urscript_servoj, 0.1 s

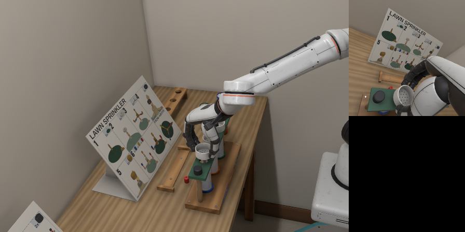R joints -36 -2 110 -57 67 58, 539 224 203, 0 -1 -100, 92 -39 1, 48, tips 22 29 177, 34 98 178, 8 100 178, -15 61 79, -31 59 72. Torso joints 431. Base. Camera 147 1163 1046, 38 -73 -57, -91 -40 -9
servoj([-0.6370, -0.0282, 1.9191, -0.9917, 1.1721, 1.0123])
rq_move(164)
set_thumb([0.022, 0.029, 0.177])
set_index([0.034, 0.098, 0.178])
set_middle([0.008, 0.100, 0.178])
set_ring([-0.015, 0.061, 0.079])
set_little([-0.031, 0.059, 0.072])
set_torso([0.431])
set_base([0.000, 0.000, 0.0000])

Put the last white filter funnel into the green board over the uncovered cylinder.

servoj([-0.6353, -0.0309, 1.9222, -0.9890, 1.1686, 1.0117])
rq_move(191)
set_thumb([0.023, 0.045, 0.174])
set_index([0.033, 0.090, 0.177])
set_middle([0.009, 0.095, 0.176])
set_little([-0.030, 0.059, 0.072])
